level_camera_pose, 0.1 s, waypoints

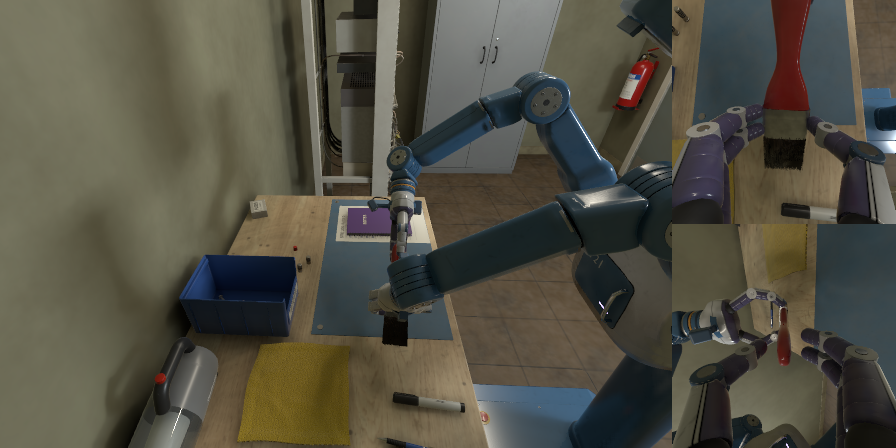R 129 518 604, -13 56 -82, 5 83 56, 37, tips 0 -28 145, 12 27 146, -12 27 147. L 111 579 498, 1 85 53, 99 6 -12, 45, tips 0 33 145, 12 -29 146, -12 -29 146. Camera 683, -2 58 81, 100 3 0
R532629401487556418505583556037t500500500i500500500m500500500 L528645375501585553599506488045t500500500i500500500m500500500

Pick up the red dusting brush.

R532630401487556418506583556026t500506500i500494500m500493500 L527645375501585553599506487031t500476493i500518495m500518495
